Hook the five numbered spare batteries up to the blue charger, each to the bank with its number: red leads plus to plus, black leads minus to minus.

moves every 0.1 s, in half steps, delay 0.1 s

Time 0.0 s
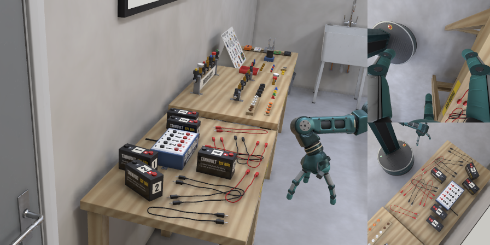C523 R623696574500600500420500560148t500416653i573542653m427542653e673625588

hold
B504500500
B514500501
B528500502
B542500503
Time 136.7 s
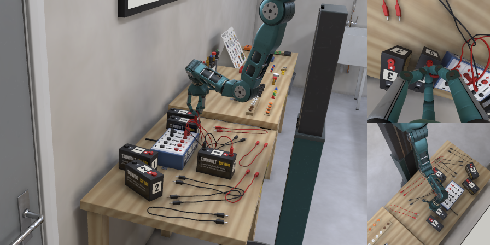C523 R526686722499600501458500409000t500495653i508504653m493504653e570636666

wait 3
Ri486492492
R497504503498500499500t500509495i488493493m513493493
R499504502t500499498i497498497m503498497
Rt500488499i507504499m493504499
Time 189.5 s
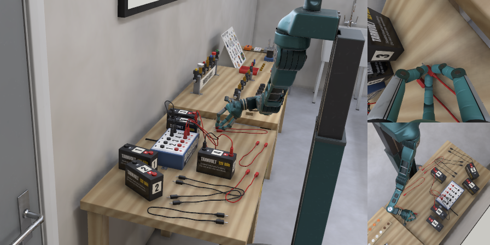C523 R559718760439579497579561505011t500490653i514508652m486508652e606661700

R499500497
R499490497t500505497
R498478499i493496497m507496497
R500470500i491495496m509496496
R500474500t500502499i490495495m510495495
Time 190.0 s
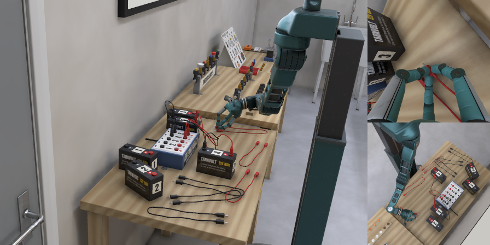C523 R559715760440580497580560505007t500493650i513507652m487507652e606662699

R501482498t500503498i489494494m511495494
R500490500i487494493m512494493
R500496500t500504498i486494493m513494493
Ri485493492m515493492
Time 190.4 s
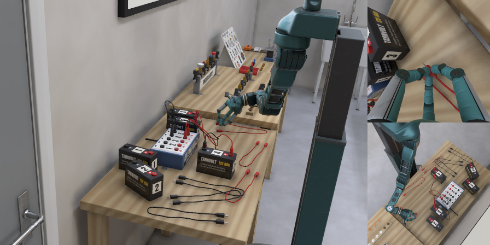C523 R559712759440580496580560505006t500494650i512507652m488507651e606663698

Rt500504498i484493491m516493491
Rt500504498i483492490m517493490
Ri483493490m517493490
R500498500501498498500i482493490m517493490
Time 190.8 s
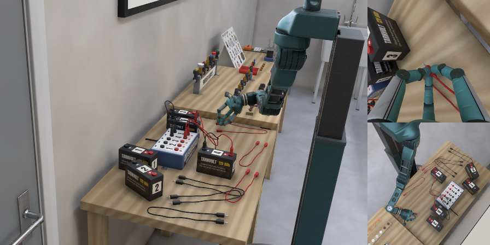C523 R559712759440580496580560505005t500495649i512507652m488507651e606663698

R492486503508492491500i482493490m518493490
R480470506515484480500t500503499i482493490m518493490
R465452511525476467500i482494490m518494490
R454440515532470457500i482494490m518494490
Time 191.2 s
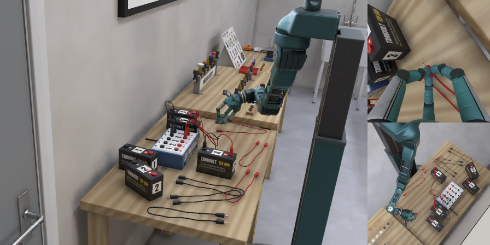C523 R557708760448585498584552515005t500496649i512507652m488507651e602662699

R443430516534472452500t500502499i482494490m518494490
R436424516533476449500i481494490m518494490
R431420513532482446500i481494489m519495490
R427416512532488446500i481495489m519495490
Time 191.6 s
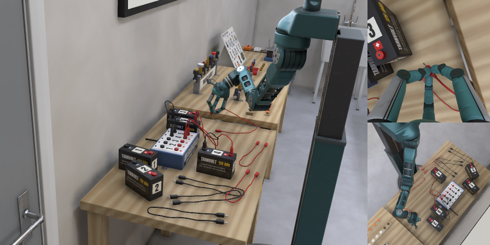C523 R546694764479597513591514540005t500496650i512507652m488507651e588657703

R423416506531496448500t500501499i481495489m519495489
R423416497531502450500i481495490m518495490
R420426478529508449500i482496490m518495490
R424446458526510446500t500501500i482496490m518496490
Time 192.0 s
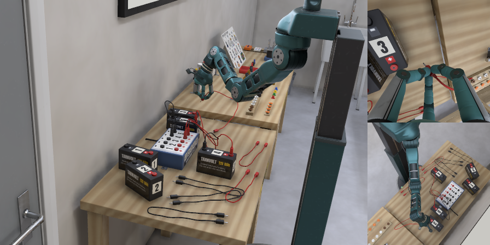C523 R533679766510594532588476542005t500495649i512507651m488507651e572649703

R440490437518506440500i481496490m519496490
R459532423508502438500i481496490m519496490
R484562427498498445500i481496490m519496490
R501566444495494456500t500500501i481496490m519496490
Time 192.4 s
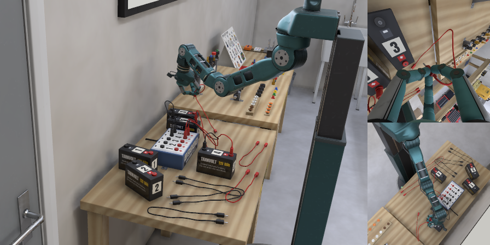C523 R521676752552575541568435533005t500495650i512507651m488507651e550641692

R509552469496494474500i481496490m519496490
R505530489498498490500i481496489m519496489
R501512498i481496490m519496490
R500504500t500499500i481496490m519496490
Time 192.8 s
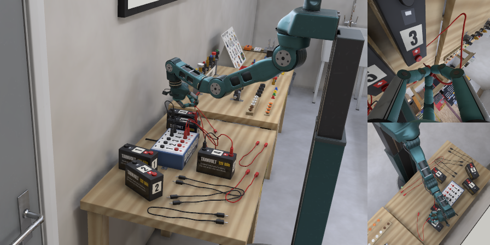C523 R522685746562567541556425537005t500495650i512507651m488507651e548642690

Ri481496490m519496490
Ri481496489m519496489
Ri481496489m519496489
Ri481496489m519496489
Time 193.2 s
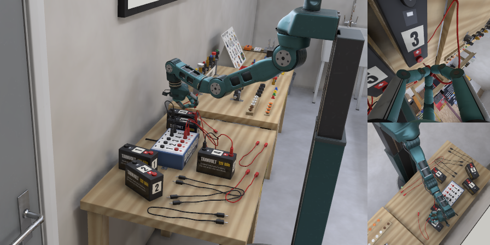C523 R522686746562567541556426537005t500495650i512507651m488507651e548642690

Ri481496489m519496489
Ri481496489m519496489
R500502500i481496490m519496490
R497510501497500501500i481496490m519496490
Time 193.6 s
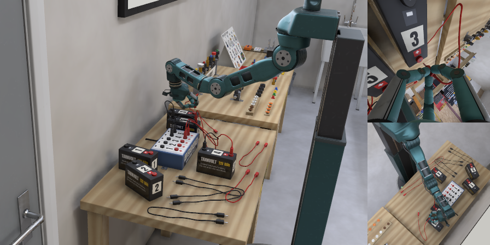C523 R522686747562567541556426537005t500495650i512507651m488507651e548642690

R497518501497500503500i481496490m519496490
R497520501i481496490m519496490
R500518500i481496490m519496490
R500510500i481496490m519496490
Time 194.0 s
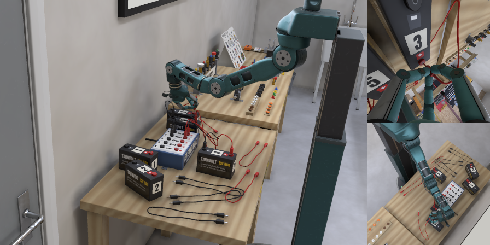C523 R522689747561568540557427538005t500495650i512507651m488507651e549642690

Ri481496490m519496490
R500506500i481496490m519496490
R502508501i481496490m519496490
R502508501i481496490m519496490
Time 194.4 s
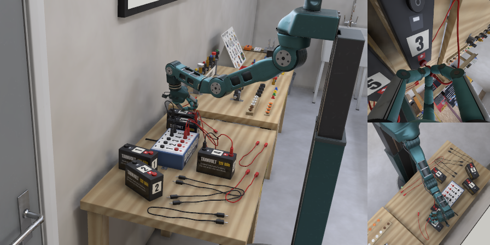C523 R522689747561568540557427538005t500495650i512507651m488507651e549642690

Ri481496490m519496490
R502508501i481496490m519496490
Ri481496490m519496490
R504508502i481496490m519496490
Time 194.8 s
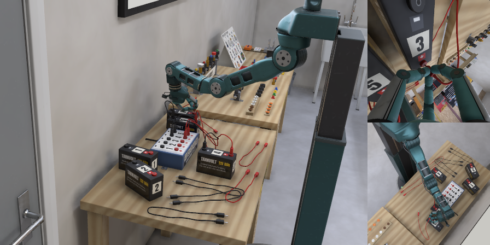C523 R522690747561568540557427538005t500495650i512507651m488507651e549642690

Ri481496490m519496490
Ri481496490m519496490
Ri481496490m519496490
Ri481496490m519496490
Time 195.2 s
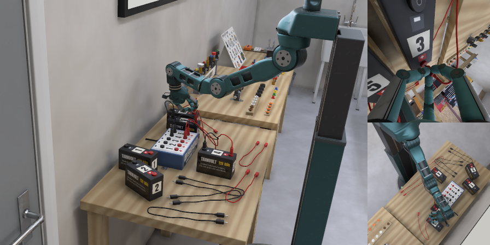C523 R522690747561568540557427538005t500494650i512507651m488507651e549642690

Ri481496490m519496490
R500500500i489497495m511498495
Ri499500500m501500500
Rt500499500i501500500m499500500
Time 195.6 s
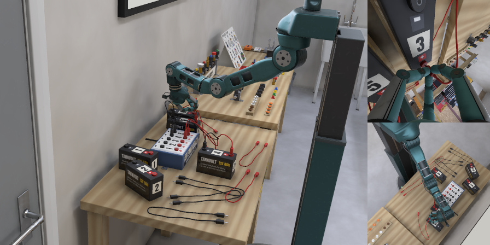C523 R522690747561568540557427538006t500494650i512507652m487507651e549642690

Rt500498500i501501500m499501500
R500496500493500510500t500497500i501501499m499501499
R504490502482500527500t500496500i502501499m498501499
R508484506473500541500t500491501i504503500m495503500
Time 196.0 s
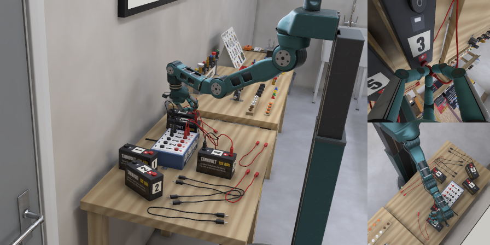C523 R522690747555575536563434542011t500491650i515508651m485508651e551644692

R510482507468500547500t500491502i505503501m495503501
R510482507468502547500t500492502i503502501m497502501
R512484507468502547500i500500501m500500501
R512484507468500547500t500497501m502499501
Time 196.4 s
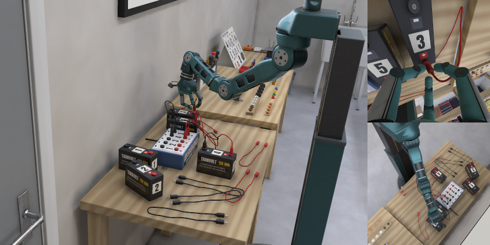C523 R523687747526595517579469552024t500482652i518511652m481511652e562647699

R513484510468500547500
R512486507474502539500
R507494503486502522500
hold
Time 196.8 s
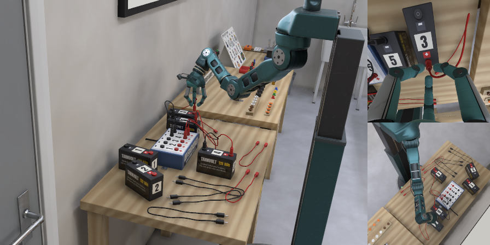C523 R525684748501600501584499554023t500481653i517510653m483510653e570648704

hold
hold
hold
hold
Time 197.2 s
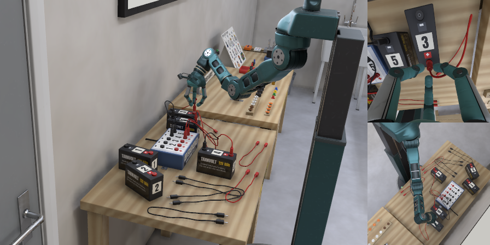C523 R524684748500600500584500554023t500481653i517510652m483510653e571648704

hold
Rt500503500i498499500m502499500
R499500502t500505500i496497500m505497500
Rt500505500
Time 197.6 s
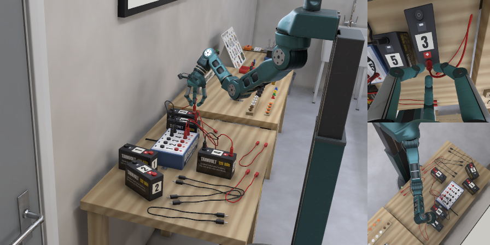C523 R524684748500600500584500554019t500483653i516509653m485509653e571648704

Rt500505500i495497500m505497500
Rt500505500i495497500m505497500
Rt500505500i495497500m505497500
Rt500505500i495497500m505497500
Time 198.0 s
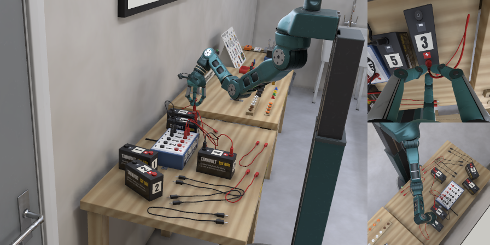C523 R524684749500600500584500554008t500488653i511507653m490506653e571648704

Rt500505500i495497500m505497500
R500506500t500505500i495497500m505497500
R500512500t500506499i494496499m506496499
R501518498t500507499i498499498m503498498
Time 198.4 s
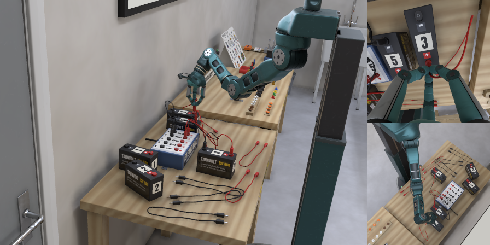C523 R524684749499600500584500554001t500492654i509505654m492504655e571648704

R499524497t500505498i494496497m506496497
R497526497t500508496i489494494m511494494
R497528497t500510494i485491492m515491492
R499530497t500511494i484491491m516491491
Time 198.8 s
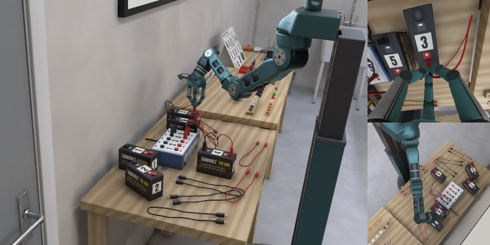C523 R524685748499600501584500554000t500494654i509505654m492504654e571648704

R498528499
hold
hold
R499504502
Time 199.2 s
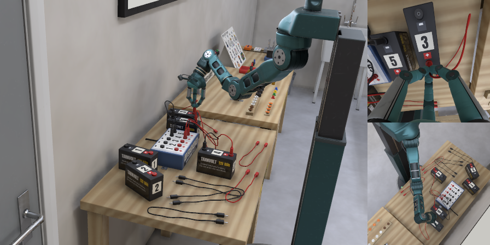C523 R524686748499600501584500554000t500494653i508505654m493504654e571648704

Rt500508495i488493493m512493493
R499504502t500497497i498499496m502499496
R503502499t500488499i508504498m492505498
R503496499t500485500i510506499m489506499
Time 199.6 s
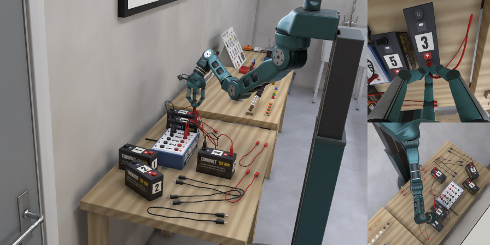C523 R524686748500600500584500554003t500491651i509505652m492505652e571649704

R500486500i511506500m488507500
R499474502i506504501m493504501
R500468500t500499500m498501500
R500478500
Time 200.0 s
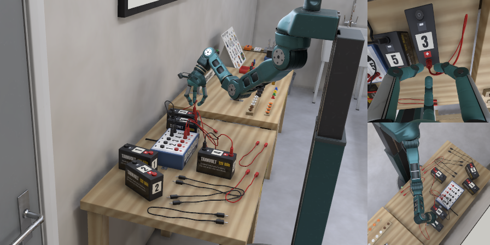C523 R524681748500600500584500554027t500478653i519511652m481511652e571647705

hold
Ri499500500
hold
hold
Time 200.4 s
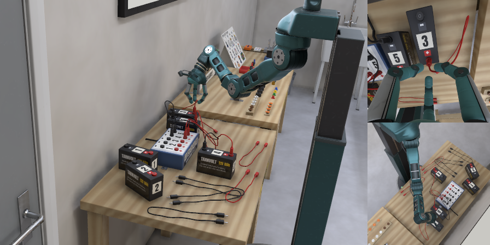C523 R525681748500600500584500554026t500479653i519511653m482511652e571647705

R500496500
R500486500e500486500
R500470500e500470500
R500456500e500458500
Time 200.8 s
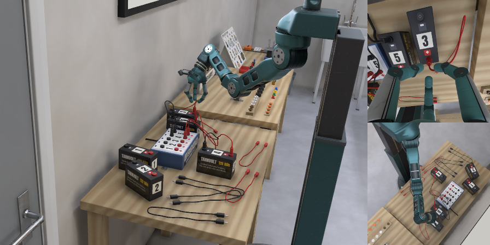C523 R524677748500600500584500554026t500479653i518511653m482511652e571644705

R500456500e498456499
R500464500e501462498
R500480500e501476498
hold
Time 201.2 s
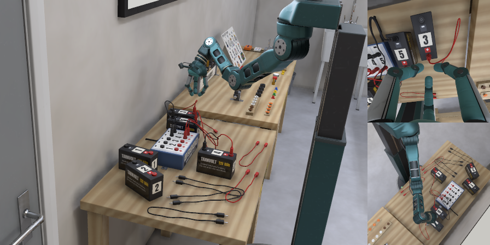C523 R525670748500600500584500554026t500479653i518511653m482511652e571636705

hold
R499494513514492504500
R499486528528484506500
R501482542542474508500
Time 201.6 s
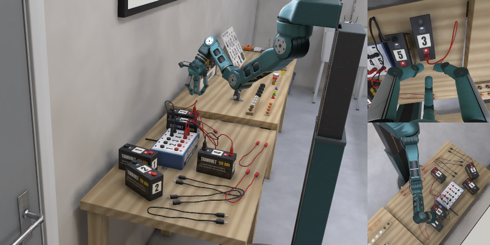C523 R524669751497600509581497559026t500479653i518511653m482511652e571637704

R503480554549468508500
R507480560552462505500
R508482560554458502500
R514488558551456498500
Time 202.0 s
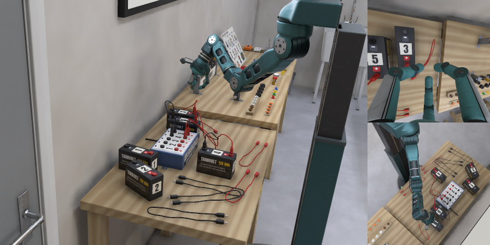C523 R525665764487590542564476573026t500479653i518511653m482511652e573640702

R517490556547454492500
R519494552544450489500
R520500548541448485500
R522508545537446481500
